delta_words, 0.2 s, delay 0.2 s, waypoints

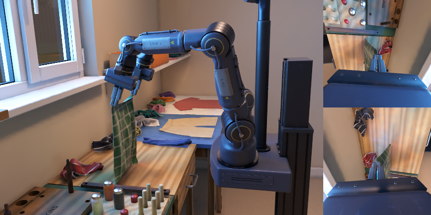R -131 247 1379, -34 94 9, 91 35 -23, 3. L -186 248 1166, -35 93 9, -90 -36 23, 2. Base. Camera 1353, -1 23 97, 100 4 0

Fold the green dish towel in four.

R right 38 down 20 near 9 tipnear 1 tipright 2 open 3 L right 38 down 20 near 10 tipnear 1 tipright 2 open 3 B500500500
